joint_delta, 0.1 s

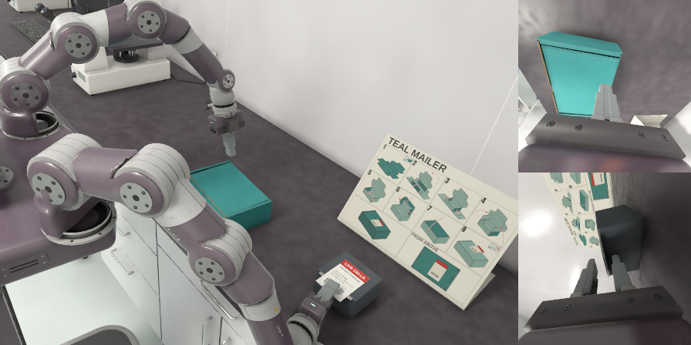R joints 53 78 42 37 -77 -80 -66, 521 -441 76, 93 36 -7, -7 -1 -100, 29. L joints -7 50 12 76 19 37 -98, 564 78 152, 9 -21 -97, 100 0 9, 0. Torso joints 780. Base. Camera -46 -825 838, 52 64 -57, 82 -57 10

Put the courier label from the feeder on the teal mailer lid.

R499499501501500501500471 L500500501501499498501500 B500500500
